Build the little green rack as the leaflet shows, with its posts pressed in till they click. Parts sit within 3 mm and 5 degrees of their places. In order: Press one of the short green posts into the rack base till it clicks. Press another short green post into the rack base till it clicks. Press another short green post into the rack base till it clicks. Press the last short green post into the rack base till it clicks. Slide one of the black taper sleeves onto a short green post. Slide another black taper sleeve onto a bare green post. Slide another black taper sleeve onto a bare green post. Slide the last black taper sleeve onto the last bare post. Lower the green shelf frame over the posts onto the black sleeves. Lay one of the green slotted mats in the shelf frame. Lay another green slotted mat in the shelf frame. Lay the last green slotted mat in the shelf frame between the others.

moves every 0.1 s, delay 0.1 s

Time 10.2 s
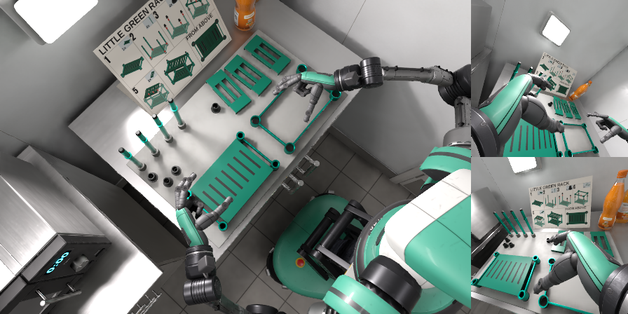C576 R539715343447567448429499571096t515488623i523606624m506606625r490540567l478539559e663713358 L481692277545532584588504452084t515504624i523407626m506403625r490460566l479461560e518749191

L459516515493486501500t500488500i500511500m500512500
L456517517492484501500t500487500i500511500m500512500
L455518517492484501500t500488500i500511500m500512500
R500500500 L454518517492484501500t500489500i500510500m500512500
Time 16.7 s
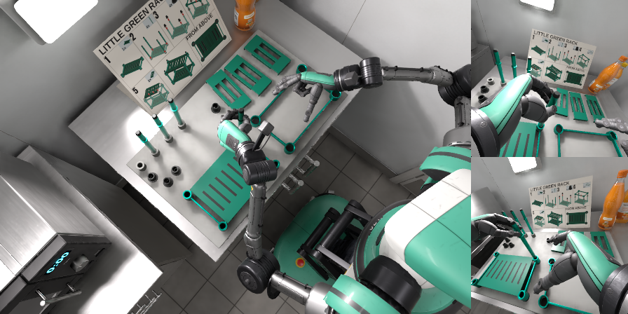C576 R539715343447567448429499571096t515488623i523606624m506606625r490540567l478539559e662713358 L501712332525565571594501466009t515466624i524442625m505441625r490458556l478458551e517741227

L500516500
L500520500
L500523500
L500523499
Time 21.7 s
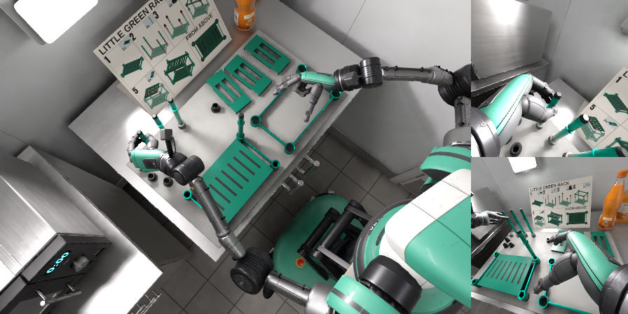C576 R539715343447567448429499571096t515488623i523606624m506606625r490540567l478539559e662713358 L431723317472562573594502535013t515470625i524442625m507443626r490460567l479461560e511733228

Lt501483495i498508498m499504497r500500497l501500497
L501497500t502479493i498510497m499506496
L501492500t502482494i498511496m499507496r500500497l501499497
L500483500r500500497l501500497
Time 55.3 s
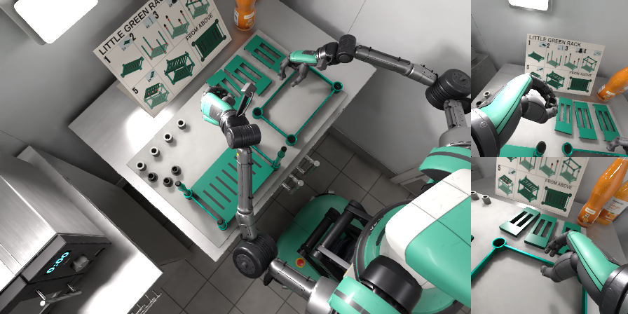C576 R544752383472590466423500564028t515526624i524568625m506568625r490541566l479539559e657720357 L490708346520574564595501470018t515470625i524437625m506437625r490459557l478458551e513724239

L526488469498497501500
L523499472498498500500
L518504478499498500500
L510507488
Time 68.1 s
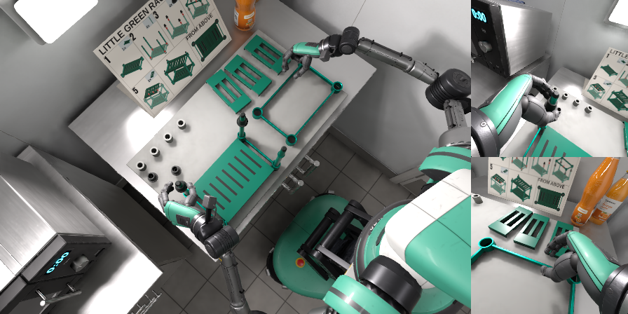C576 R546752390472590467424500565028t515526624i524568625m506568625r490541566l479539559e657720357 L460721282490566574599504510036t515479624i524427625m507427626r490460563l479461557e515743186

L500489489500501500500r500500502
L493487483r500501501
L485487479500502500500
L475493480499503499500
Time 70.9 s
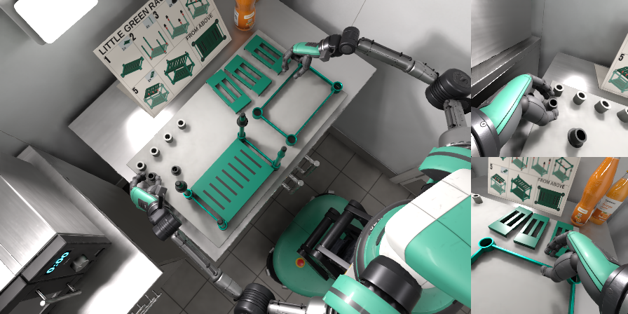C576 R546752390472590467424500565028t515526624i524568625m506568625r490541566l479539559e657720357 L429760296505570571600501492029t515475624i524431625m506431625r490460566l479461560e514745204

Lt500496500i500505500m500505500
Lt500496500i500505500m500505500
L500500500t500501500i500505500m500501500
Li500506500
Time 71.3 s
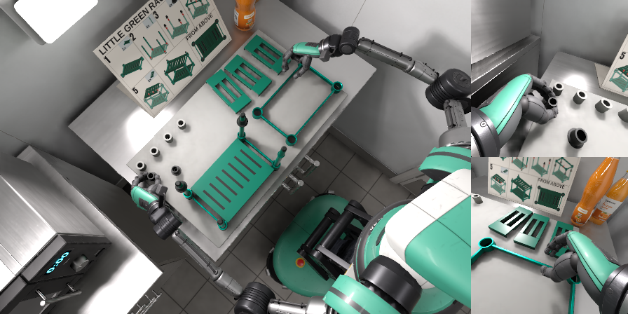C576 R546752390472590467424500565028t515526624i524568625m506568625r490541566l479539559e657720357 L429761296505570571600502492021t515472625i524437626m506436626r490460566l479461560e514745204

Lt500496499i500501499m500503498
Lt500490498i499502499m500505498r500500498l500500498
Li499500499m500504499r500500497l501500497
Li500502499
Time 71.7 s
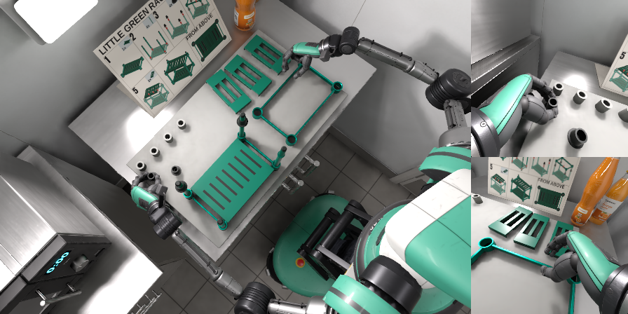C576 R546752390472590467424500565028t515526624i524568625m506568625r490541566l479539559e657720357 L429761296505570571600502492020t516472624i523438625m507437625r490460565l478461559e514745204

L501498500t500491498i500503499m499505498r500500497l501499497
L500493500i500504499m499506498r500500497
L501485500r500500497l500500498
L503473500r500500497l500500498e495492496
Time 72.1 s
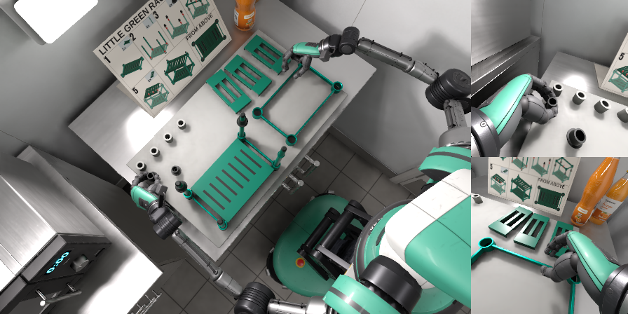C576 R546752390472590467424500565028t515526624i524568625m506568625r490541566l479539559e657720357 L429759296505570571600501492018t516471624i524438625m506437625r491460561l479460555e514745204

L508464500t500491498i499504499l500500498
L514457501r500499497l500499498
L520455501l500499498
L523452502t501490498i499505499
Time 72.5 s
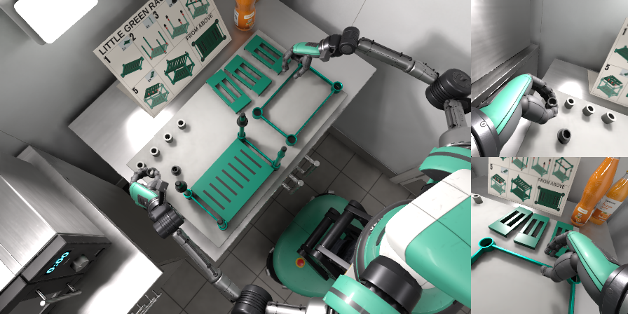C576 R546752390472590467424500565028t515526624i524568625m506568625r490541566l479539559e657719357 L433744297504570571600502492018t515471624i524438625m506438625r491459558l479460553e512742203

L524451502t501489497m500506498r499499499l500499499
L525451502l500499499
L525451502r499499499
L524451502
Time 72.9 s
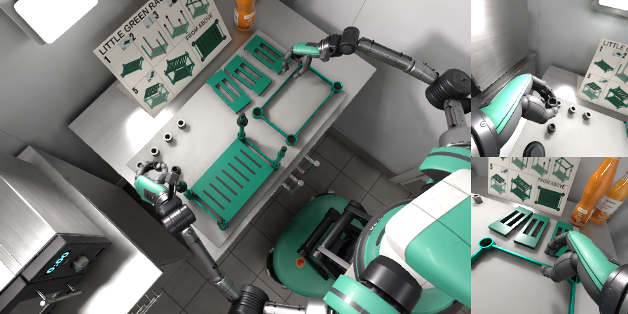C576 R546752390472590467424500565028t515526624i524568625m506568625r490541566l479539559e657719357 L444723298504570571600502493018t515470624i524438626m506437626r490459557l478458551e509738203

L526453503500501500500
L529459503499502500500i499506498m500506497r500499499
L535468503499505500500e494488505
L541480504499509500500
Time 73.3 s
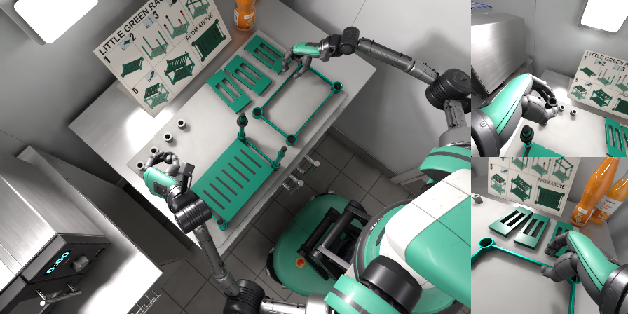C576 R546752390472590467424500565028t515526624i524568625m506568625r490541566l479539559e657719357 L455704299505570571600502491018t515471624i523438625m506438625r490458556l478458551e506732208

L546491504498512501500
L551496505498514501500
L553499505498515500500
L553500506498515500500
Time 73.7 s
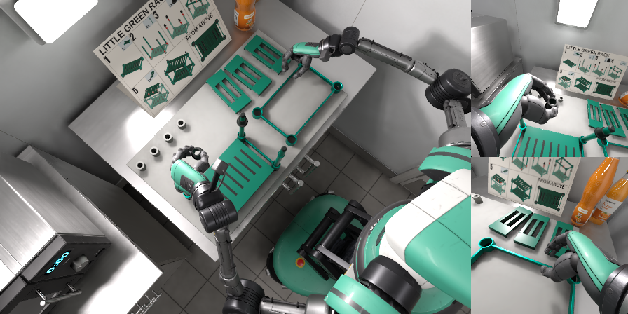C576 R546752390472590467424500565028t515526624i524568625m506568625r490541566l479539559e657720357 L476700302516572567597502474018t515471624i523438625m506438625r490458556l478458551e506731208

L553500506498515500500
L553500506498515500500
L553500506498515501500
L553500506498515501500
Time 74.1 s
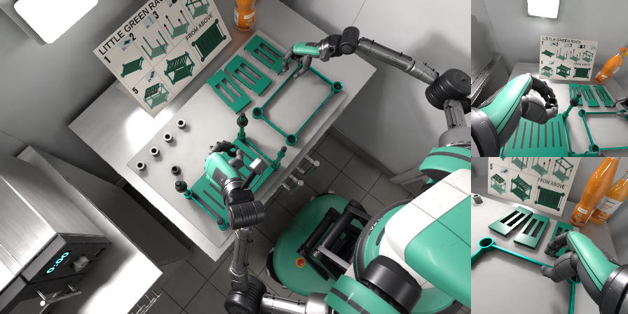C576 R546752390472590467424500565028t515526624i524568625m506568625r490541566l479539559e657720357 L499701304529574560589502455018t515471624i523438625m506438625r490458556l478458551e507733211

L552500505498515500500
L552500506498514500500
L547501505498513500500
L537504504499511500500
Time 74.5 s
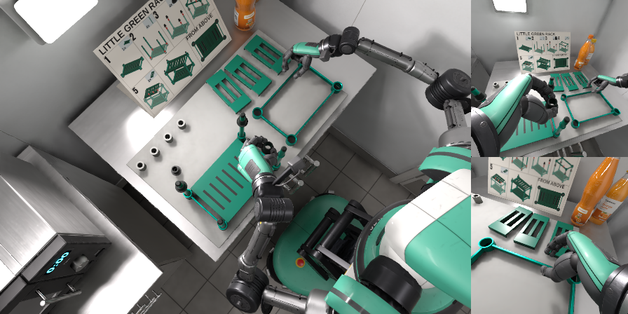C576 R546752390472590467424500565028t515526624i524568625m506568625r490541566l479539559e657720357 L521701307540576551578501437018t515471624i523438625m506438625r490458556l478458551e509734217

L525506503499507500500
L512507501
L504505500500501500500
hold
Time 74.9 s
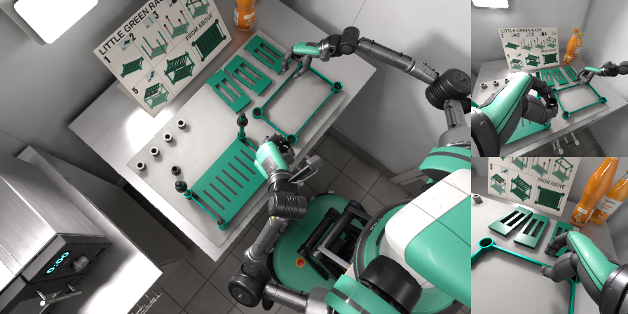C576 R546752390472590467424500565028t515526624i524568625m506568625r490541566l479539559e657720357 L530703308544577547572501431018t515471624i523438625m506438625r490458556l478458551e510735220

hold
hold
L500500500501500500500
L500502501501500501500
L500505501501500502500
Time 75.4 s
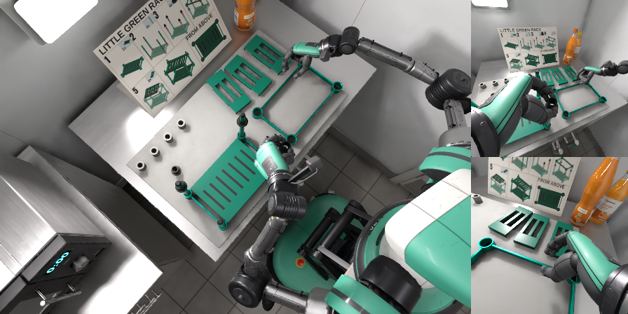C576 R546752390472590467424500565028t515526624i524568625m506568625r490541566l479539559e657720357 L531704308544576547572501430018t515471624i523438625m506438625r490458556l478458551e510736219

L500509501501500502500
L500514500501500501500
L500518500
L500521500
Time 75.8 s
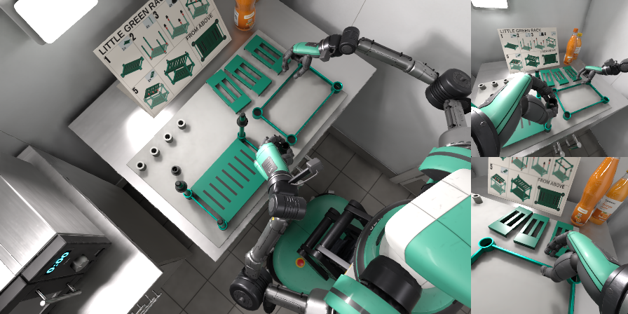C576 R546752390472590467424500565028t515526624i524568625m506568625r490541566l479539559e657720358 L530708308543577548572504430018t515471624i523438625m506438625r490458556l478458551e511739217

L500523500
L500521499
L500517500t500491498i500504499m500504499
L500511500t500497500i500501500m500501500
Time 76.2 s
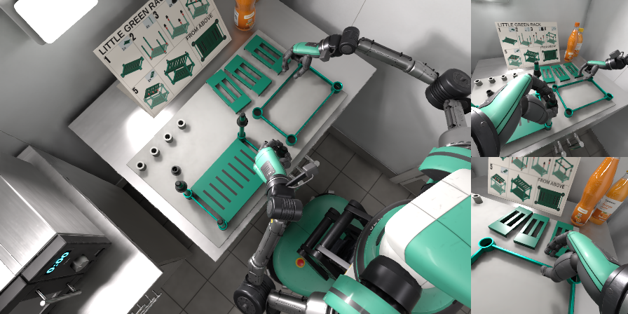C576 R546752390472590467424500565028t515526624i524568625m506568625r490541566l479539559e657720357 L530717308543577548572504430018t515471624i523438625m506438625r490458556l478458551e514744211

L500506500t500501500i500499500m500499500
Lt500501500i500499500
Lt500502500i500498500m500498500
Lt500502500i500497500m500498500
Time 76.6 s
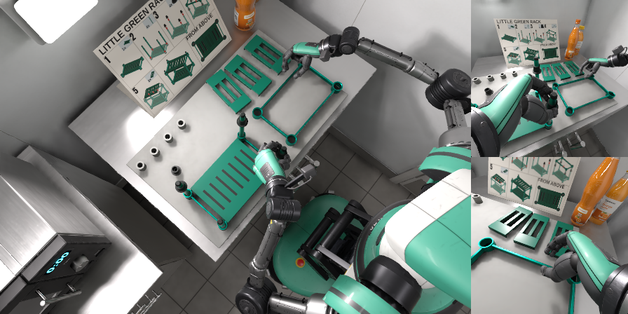C576 R546752390472590467424500565028t515526624i524568625m506568625r490541566l479539559e657720358 L530720308543577548572504430021t515473625i524437626m506437625r490458556l478458551e515746209

Lt500505500i500493500m500494500r500501501l500501501
Lt500505500i500492500m500493500r500503503
Lm500494500r500501506l501502505
Lr500501504l501501503
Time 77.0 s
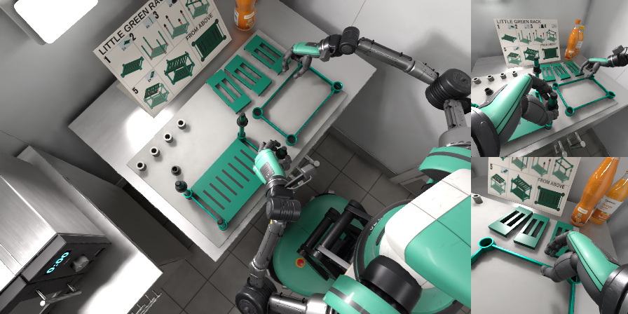C576 R546752390472590467424500565028t515526624i524568625m506568625r490541566l479539559e657720357 L530720308543577548572504430031t515477625i524430626m506431625r490459557l478459552e515746209

Lm500499500r500500503l501501506
Lt500502500i500498500m500498500r500499504
Lm500498500r500499504l500501504
Lt500502500r500500502
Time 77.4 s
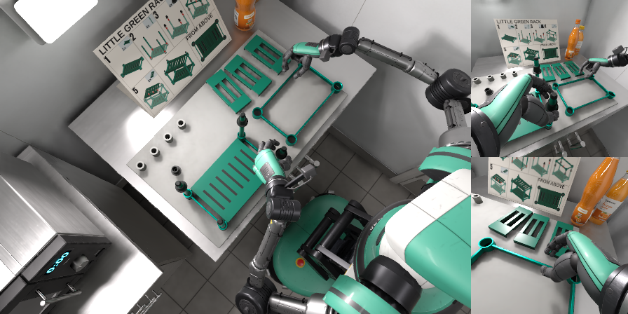C576 R546752390472590467424500565028t515526624i524568625m506568625r490541566l479539559e657720357 L530720308543577548572504430036t515479625i524427626m506428626r490460563l479461558e515746209

Lr500500502
Lr500501501
hold
L499497498
L498494496
L494487492
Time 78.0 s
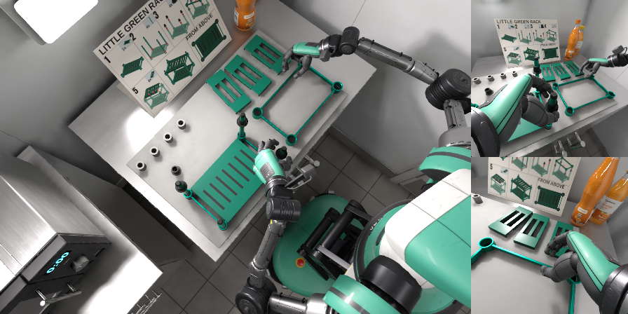C576 R546752390472590467424500565028t515526624i524568625m506568625r490541566l479539559e657720357 L530720308543577548572504430039t515481625i524426626m506426626r490460566l478461560e515746209

L490480489501500501500
L484476488
L478476488501499500500
L468479491501498498500
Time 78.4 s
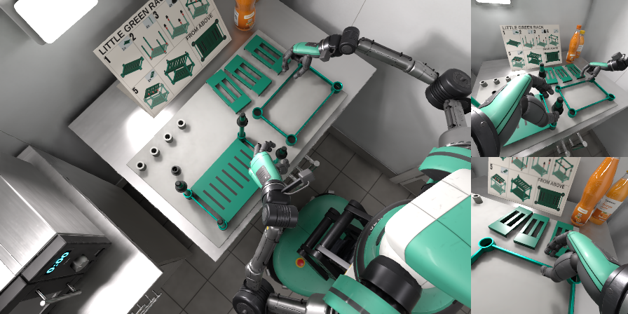C576 R546752390472590467424500565028t515526624i524568625m506568625r490541566l479539559e657720357 L526713304542577549572505431039t515481625i524426626m506426626r490460566l478461560e513742209

L459483494501498498500
L452487497502498497500
L449491498503497497500
L447495498503497497500
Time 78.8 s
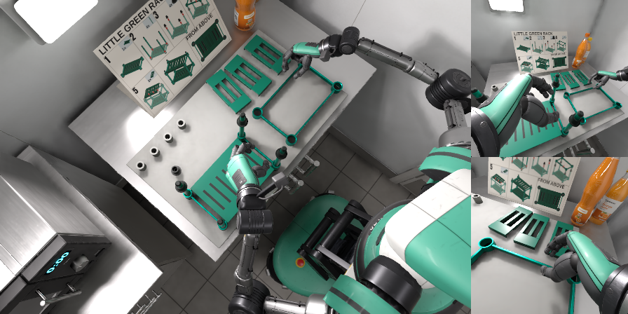C576 R546752390472590467424500565028t515526624i524568625m506568625r490541566l479539559e657720357 L510705301543574551574504433039t515481625i524426626m506426626r490460566l478461560e510738207

L447497499503497497500
L447499499503496497500
L447500499503496497500
L447500499503496498500
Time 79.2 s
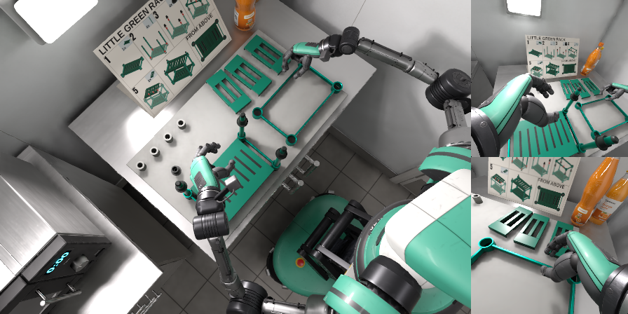C576 R546752390472590467424500565028t515526624i524568625m506568625r490541566l479539559e657720357 L487703300544570556577503436039t515481625i524426626m506426626r490460566l478461560e508736207

L447500499503497498500
L447499499503497497500
L447500499503496497500
L451505499503496498500
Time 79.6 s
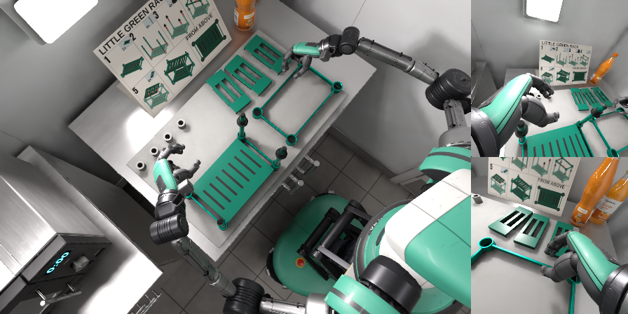C576 R546752390472590467424500565028t515526624i524568625m506568625r490541566l479539559e657720357 L464703299545566561579502439039t515481625i524426626m506426626r490460566l478461560e506730210

L458511499502497498500
L471523500501498499500
L483536501501498499500
L493547501
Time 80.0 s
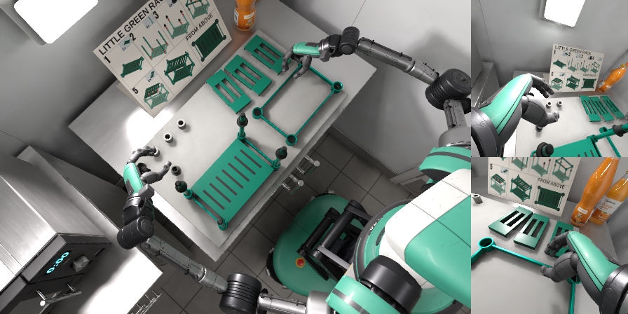C576 R546752390472590467424500565028t515526624i524568625m506568625r490541566l479539559e657720357 L447708299544562564582501442039t515481625i524426626m506426626r490460566l478461560e504725213

L498551500
L500553500
L500553501
L500551501
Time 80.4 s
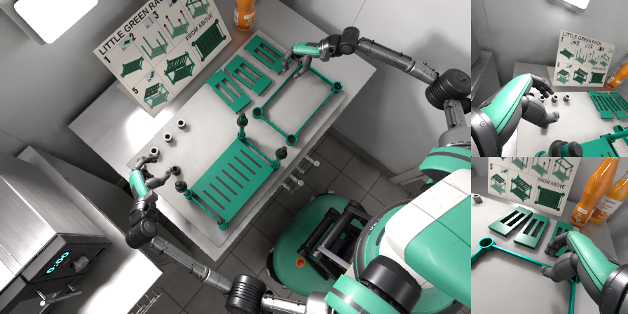C576 R546752390472590467424500565028t515526624i524568625m506568625r490541566l479539559e657720358 L445729299544562565582501443039t515481625i524426626m506426626r490460566l478461560e508735211

L500547500
L500536500
L500524500
L501511500
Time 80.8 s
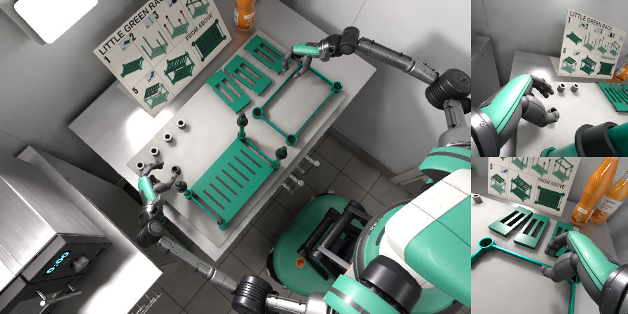C576 R546752390472590467424500565028t515526624i524568625m506568625r490541566l479539559e657720358 L444749299544562565582501443039t515481625i524426626m506426626r490460566l478461560e512742210

L501503500
hold
hold
L501503501t500498500i500501500m500501500
L502507502t500494499i500503499m500503499r500500499l500500499
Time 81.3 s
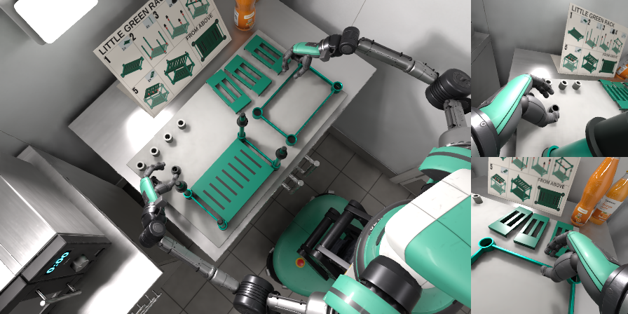C576 R546752390472590467424500565028t515526624i524568625m506568625r490541566l479539559e657720357 L445752299544562565582501443039t515481625i524426626m506426626r490460566l478461560e513743210

L504512504500499500500t500497500i500503500m500503500r500499500l501500500
L506515505499499500500t500497500i500502500
L506515506t500494499i499503500m500503499r500500499l500499499
L505512505t500498500i500501500m500501500r500501500l500499500
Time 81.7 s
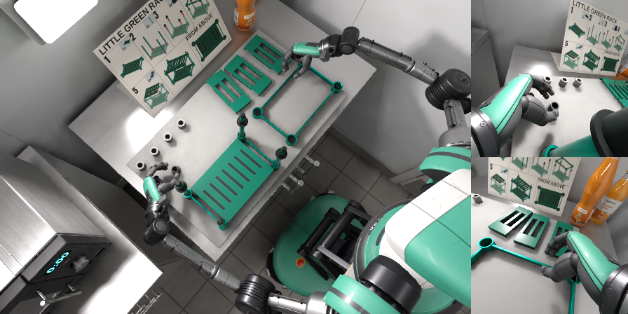C576 R546752390472590467424500565028t515526624i524568625m506568625r490541566l479539559e657720357 L446757301543562565583501444033t515477624i524429625m506429625r490459566l479461559e515745210

L503509504t500495499i500503499m500503499r500500499l500500499
L502505503t500498500i500504500m500504500r500500501l500500501
L501502502t500497500m500504500
Li500503501m500504501
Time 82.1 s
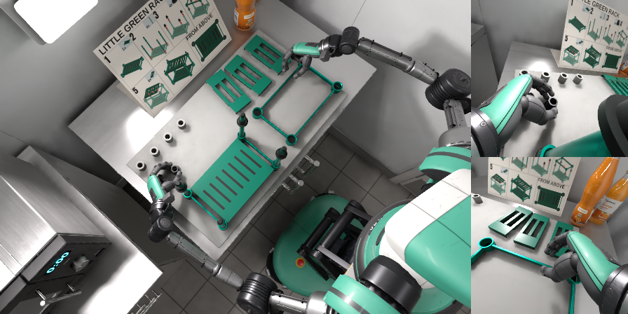C576 R546752390472590467424500565028t515526624i524568625m506568625r490541566l479539559e657720357 L448761303543563565583501444024t515472624i524432625m506432625r490460565l479461559e516746211

Lt500500501i500504500m500501500
L500500499t500502500i500505500m500499500
Li500506500
Lt500495499i500501500m500502500
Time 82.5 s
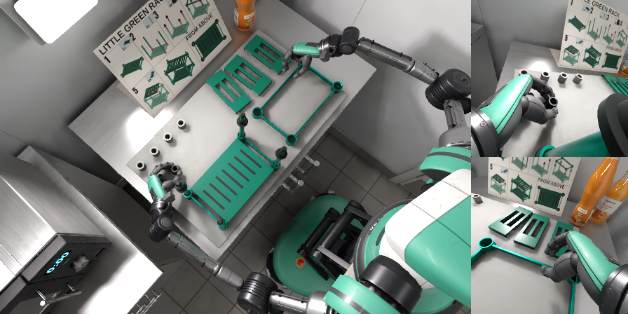C576 R546752390472590467424500565028t515526624i524568625m506568625r490541566l479539559e657720357 L448761303543563565583501444022t515472625i524436626m506434625r490460566l478461560e516746211

Lt500489498i500501499m500505499r500500498l501500498
Lt500491498m500504499r500500497
Li499503499r500500497l501500497
Li499504498m500504498r500500497
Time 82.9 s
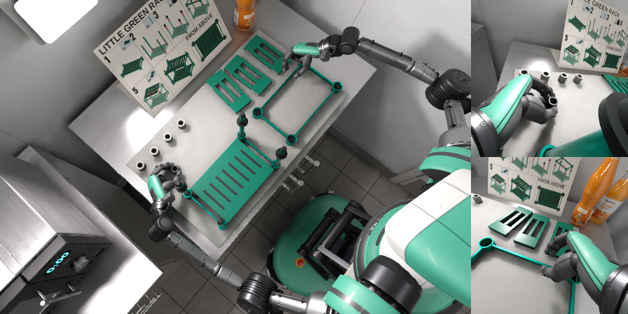C576 R546752390472590467424500565028t515526624i524568625m506568625r490541566l479539559e657720357 L448761302543563565583501444020t515470624i524436626m506434625r490460564l479461558e516746211

Lt500493498m500505498r500500497l500500498
Lr500500497l500500498
Lt501492498r500500497l500500498
Lr500499497l500499498
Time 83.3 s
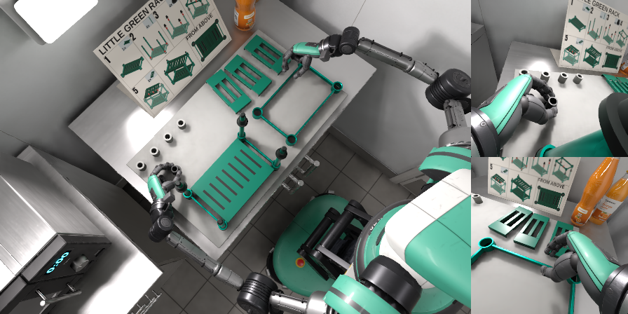C576 R546752390472590467424500565028t515526624i524568625m506568625r490541566l479539559e657720357 L448761303543563565583501444020t515470624i524437625m507435625r490460561l479460555e516746211

L500497500i499504499l500499498
L500492499r500499498l500499498
L500483497t500491498l500499498
L500472494500499501500i500505499r499499499
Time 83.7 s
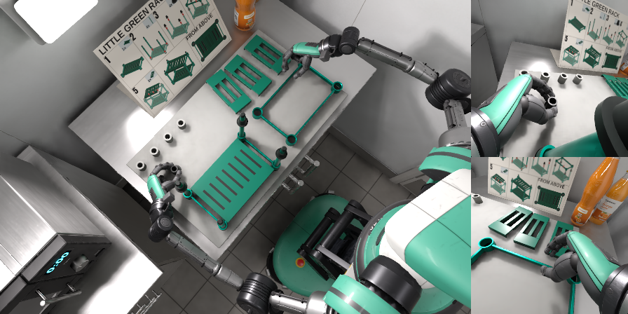C576 R546752390472590467424500565028t515526624i524568625m506568625r490541566l479539559e657720357 L448760302543563565583500444019t516470624i523436625m507436625r490459558l479459553e516746211

L501463486r499499499l500499499e493493485
L501458476499498500500
L500456469499498500500t501490498i499505499m499505499r500499499
L500455465499498501500
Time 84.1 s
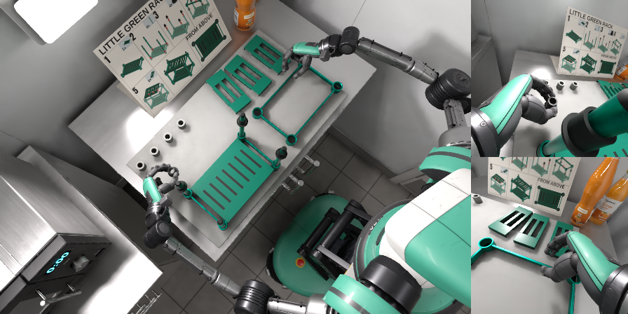C576 R546752390472590467424500565028t515526624i524568625m506568625r490541566l479539559e657720357 L448746297541563565584501446019t515470624i524437625m507436625r490458556l478458551e513744205

L500455464499498501500r500499499
L500455464499498500500t501490497i499506498
L501455464499498500500
L501455464498498501500
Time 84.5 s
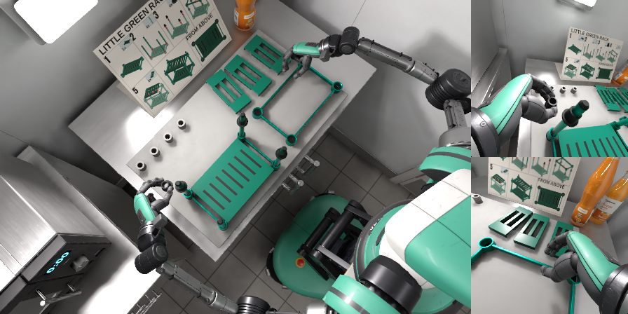C576 R546752390472590467424500565028t515526624i524568625m506568625r490541566l479539559e657720357 L448727282538565566586501449018t515470624i523437625m506436625r490457556l478458551e511739196

L501456465498498501500
L503458466499497500500
L512465471499497500500
L526475478499498501500
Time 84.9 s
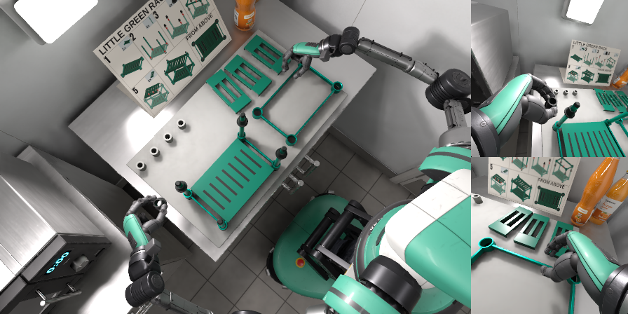C576 R546752390472590467424500565028t515526624i524568625m506568625r490541566l479539559e657720357 L448708267535566566588501453018t515470624i523437625m506436625r490457556l478458551e508732189

L540486484499498501500
L550495490499498500500
L556500493498498500500
L557501494498498500500
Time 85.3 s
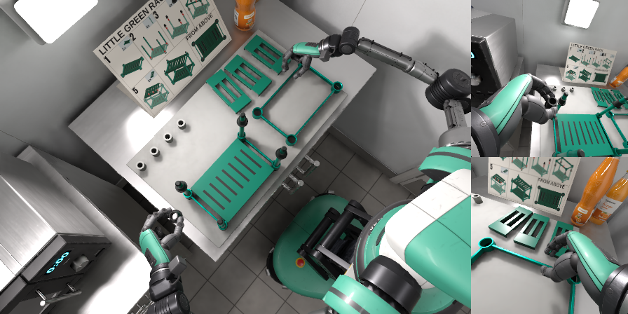C576 R546752390472590467424500565028t515526624i524568625m506568625r490541566l479539559e657720357 L463701260531567567590501456018t515470624i523437625m506436625r490457556l478458551e512734180

L552503495499498500500
L542506496499498500500
L528507497
L514507499
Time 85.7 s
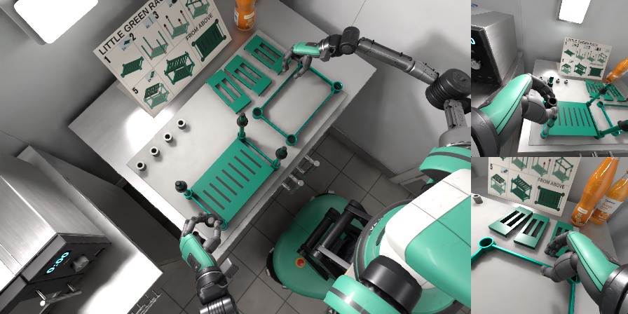C576 R546752390472590467424500565028t515526624i524568625m506568625r490541566l479539559e657720357 L485702258528569567592502460018t515470624i523437625m506436625r490457556l478458551e518741175

L505506500
hold
hold
hold
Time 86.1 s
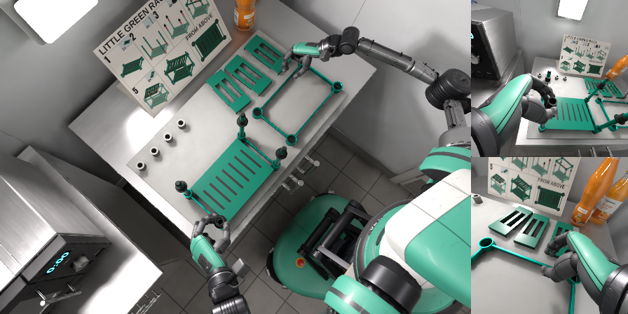C576 R546752390472590467424500565028t515526624i524568625m506568625r490541566l479539559e657720357 L489704258528569566592501460018t515470624i523437625m506436625r490457556l478458551e520743174

hold
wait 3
L501499501500500501500
L501500501501500502500
L500503501501500503500
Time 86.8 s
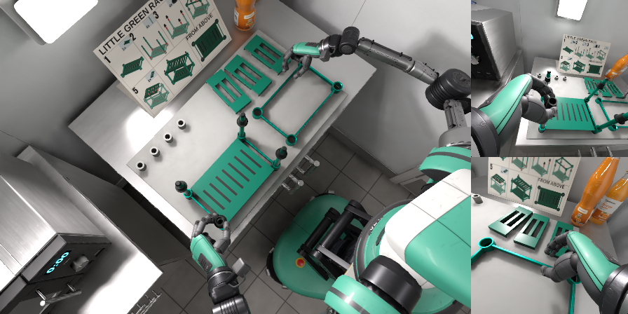C576 R546752390472590467424500565028t515526624i524568625m506568625r490541566l479539559e657720357 L489704258528569566591502460018t515470624i523437625m506436625r490457556l478458551e520743174

L500506500501500503500
L500512500
L500517500
L500521500
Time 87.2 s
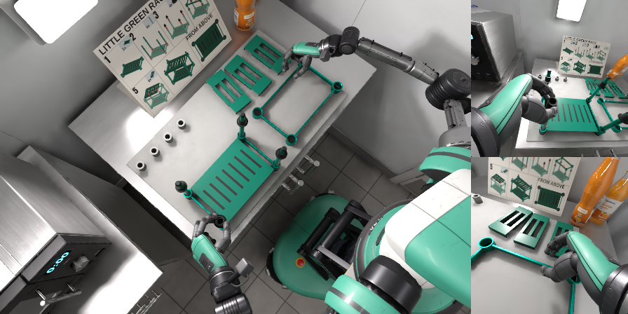C576 R546752390472590467424500565028t515526624i524568625m506568625r490541566l479539559e657720357 L488708258526569567591505460018t515470624i523437625m506436625r490457556l478458551e523746174

L500523500
L500522500
L500518500t500492498i500504499m500504498
L500512500t500497500i500501500m500501500
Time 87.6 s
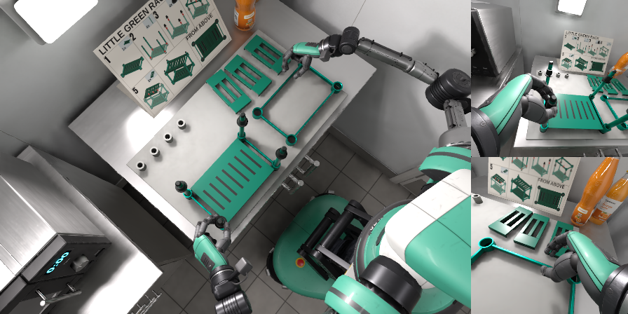C576 R546752390472590467424500565028t515526624i524568625m506568625r490541566l479539559e657720357 L488717258526569567591505460018t515470624i523437625m506436625r490457556l478458551e530752173

L500506500t500501500i500499500m500499500
L500502500t500501500i500499500m500498500
Lt500501500i500498500m500498500
Lt500502500i500497500m500497500
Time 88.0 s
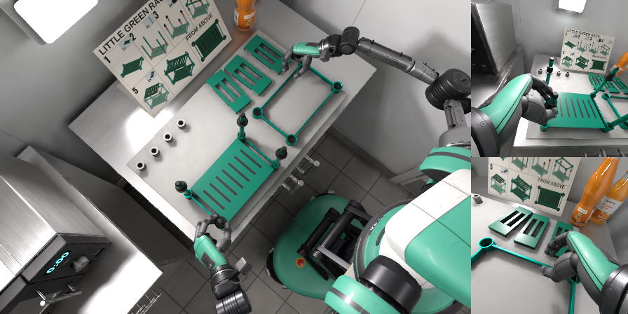C576 R546752390472590467424500565028t515526624i524568625m506568625r490541566l479539559e657720357 L488720258526569567591505460022t515472624i524436625m506435625r490457556l478458551e533754173

Lt500505500i500494500m500494500r500501501l500501501
Lt500506500i500494500m500494500r500501502l500500503
Lr500500505l500501504
Li500498500r500501504l501503504
